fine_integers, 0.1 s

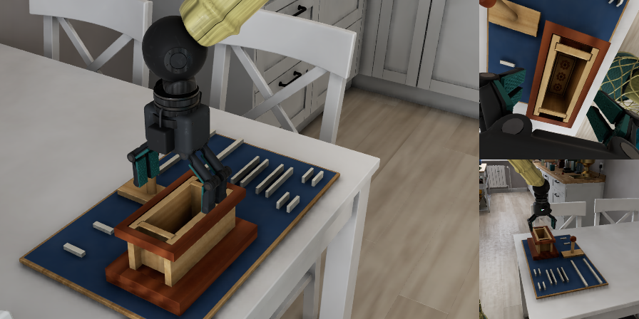R 658 -60 887, 0 0 -100, -100 6 0, 112. Camera 201 622 1448, 39 -76 -52, -88 -47 2
65784,-5976,88716,-21485,22871,-28,11200

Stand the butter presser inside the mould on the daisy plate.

68173,-7979,90627,-21518,22923,72,7200
